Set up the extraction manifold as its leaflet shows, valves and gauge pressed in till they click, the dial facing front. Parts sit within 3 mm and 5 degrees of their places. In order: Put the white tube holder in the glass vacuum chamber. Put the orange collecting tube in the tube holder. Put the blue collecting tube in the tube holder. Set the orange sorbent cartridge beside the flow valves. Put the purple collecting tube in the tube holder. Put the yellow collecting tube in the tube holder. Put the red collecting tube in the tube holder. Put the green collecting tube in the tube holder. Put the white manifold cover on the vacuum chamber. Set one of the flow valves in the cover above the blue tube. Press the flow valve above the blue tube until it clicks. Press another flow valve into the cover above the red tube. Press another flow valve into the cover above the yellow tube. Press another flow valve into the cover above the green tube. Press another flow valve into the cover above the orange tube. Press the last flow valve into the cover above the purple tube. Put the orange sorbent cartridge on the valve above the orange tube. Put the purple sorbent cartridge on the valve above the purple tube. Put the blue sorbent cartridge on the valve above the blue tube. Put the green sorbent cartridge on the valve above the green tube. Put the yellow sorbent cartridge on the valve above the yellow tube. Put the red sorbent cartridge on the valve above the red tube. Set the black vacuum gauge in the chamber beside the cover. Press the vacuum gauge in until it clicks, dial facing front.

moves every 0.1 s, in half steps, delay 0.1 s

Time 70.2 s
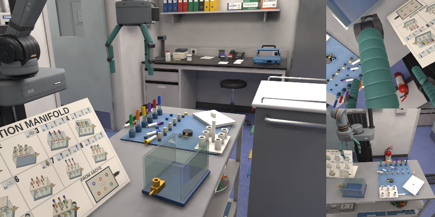C518 R481536461500600500460500408128e422456469

hold
B500504500
B500513500
B500525500
B500537500
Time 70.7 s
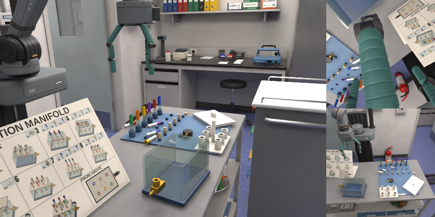C518 R482536463500600500460500409128e423456471

B500548500
B500556500
B500560500
B500563500
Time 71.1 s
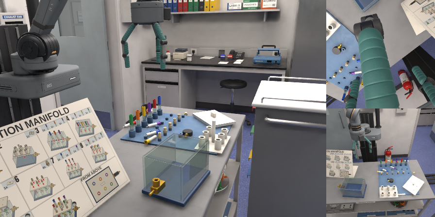C518 R489536481500600500460500408128e431456489

B500563499
B500560499
B500554500
B499547500
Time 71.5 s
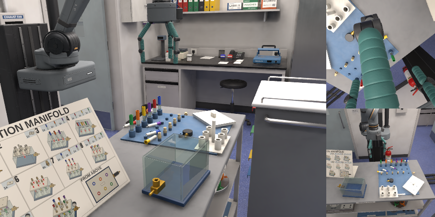C518 R501536509500600500460500409128e442456514

B499538500
B501526500
B501513500
hold
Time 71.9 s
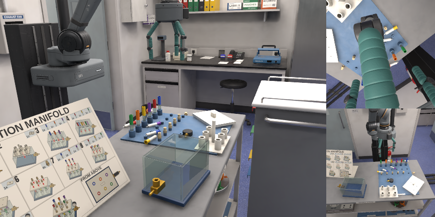C518 R507536523500600499460499409128e449456530

hold
hold
hold
hold
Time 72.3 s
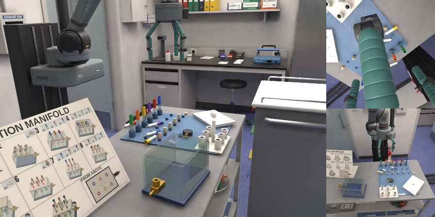C518 R507536522500600500459500409128e449456530

hold
hold
R522522492500500500460
R546548488500500500460
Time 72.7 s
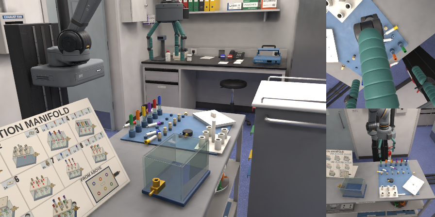C518 R508536522500600500460500409128e449456530

R564564485500500500460
R570568481500500500460
R570570479500500498460
R568570479500500498460
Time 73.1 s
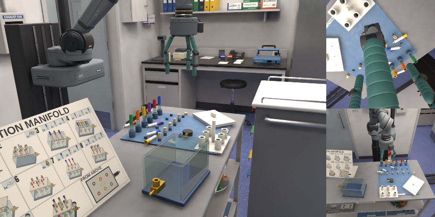C518 R521550519499600500460500409102e463464529

R570570479498500496460
R572572481498500496460
R572572481500500498460
R570574481500500498464
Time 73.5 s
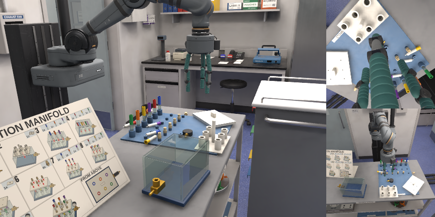C518 R536566515499600501460500409066e478479527

R560580482
R548584484
R532576488
R518562494
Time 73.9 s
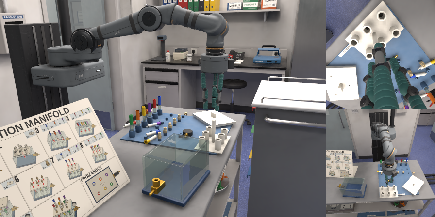C518 R547581511498600501459500409035e492499527

R508536498
hold
hold
R502498498
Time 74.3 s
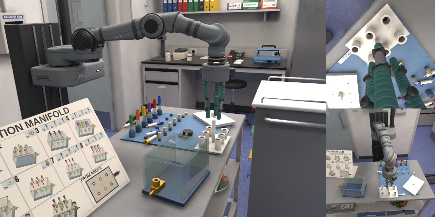C518 R549590511499600500459500409034e493505527

hold
hold
R500522502
R500544504498500500500
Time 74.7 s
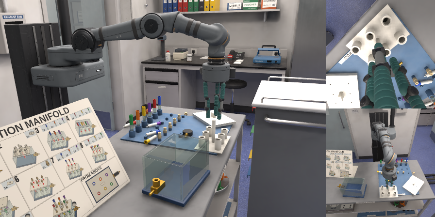C518 R549590511500600500460500409034e493505527

R500552504
R502544502
R500526500
hold
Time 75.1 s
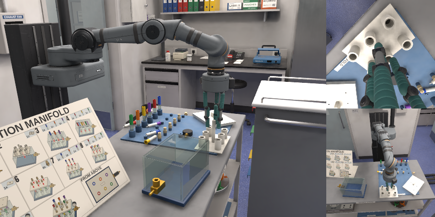C518 R549600511499600500460499409034e494510527

hold
R500500500500500498472
hold
hold
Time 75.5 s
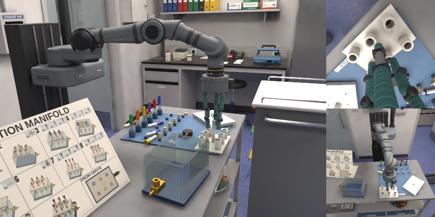C518 R549601511500600499460500409031e494510527

hold
hold
hold
hold
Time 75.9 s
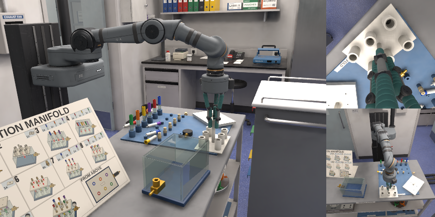C518 R549601511500600500460500409013e494510527

hold
hold
hold
R500472500
R500440500
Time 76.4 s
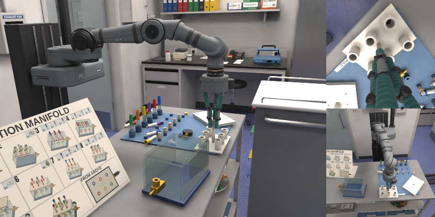C518 R549601511501600500460500409013e494510527

R498418500
R498410500
R500408502
R500412502
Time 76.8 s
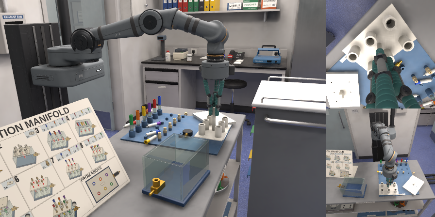C518 R549585511501600500459500409013e492501527

R498424502
R498442502
R500468500
R500492500
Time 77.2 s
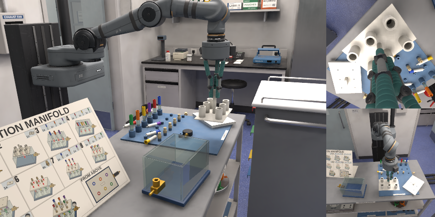C518 R549569511501600500459500409013e492495529

hold
hold
hold
hold
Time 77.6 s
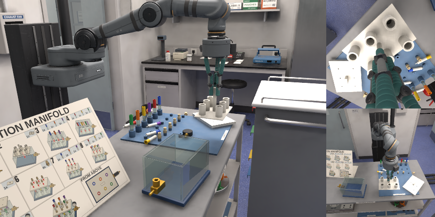C518 R549567511500600499460500409013e492495529

B500496500
B500487500
B500474500
B500461499
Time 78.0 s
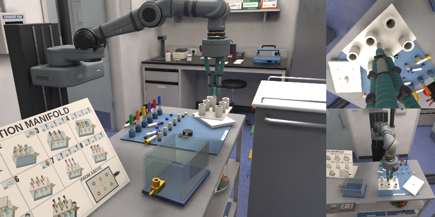C518 R548567510500600499460499409013e491495527

B500450499
B500443499
B500440499
B500440498
